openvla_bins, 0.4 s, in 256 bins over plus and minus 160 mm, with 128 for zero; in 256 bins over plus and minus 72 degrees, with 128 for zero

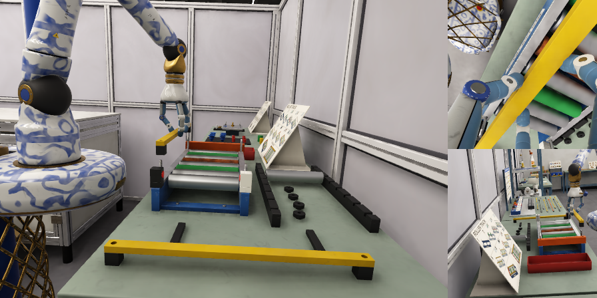R -163 -63 887, -4 98 20, 100 4 -2, 57, tips 0 -6 146, 44 27 147, -44 27 147. Base. Camera 286, 4 -98 -19

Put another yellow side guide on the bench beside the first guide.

141 131 93 128 115 125 75 128 128 128 128 128 128 128 128 128 128 128 128
